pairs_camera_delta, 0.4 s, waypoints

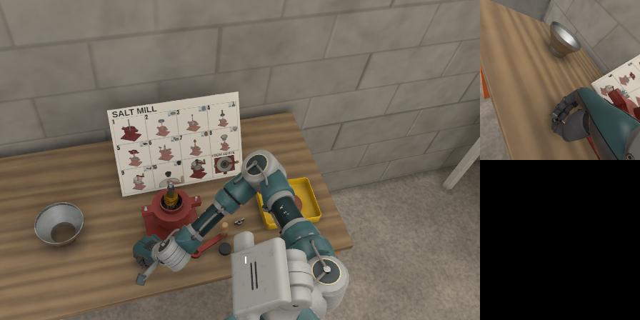R -282 312 1457, -10 59 80, -75 -57 33, 8, tips 15 34 125, 23 59 126, 6 56 125, -10 40 60, -21 39 54. Base. Camera 2153, 10 -59 -80

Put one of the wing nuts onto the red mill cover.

position x=+3 y=-31 z=-25 rotation rx=+0.0 ry=+0.4 rz=+0.5 grip=-8 thumb thumb_x=+1 thumb_y=+12 thumb_z=-3 index index_x=-1 index_y=-7 index_z=-2 middle middle_x=+0 middle_y=-5 middle_z=-2 ring ring_x=+0 ring_y=+2 ring_z=-4 little little_x=+0 little_y=+1 little_z=-3 | base forward=+0 left=+0 turn_left=+0.0
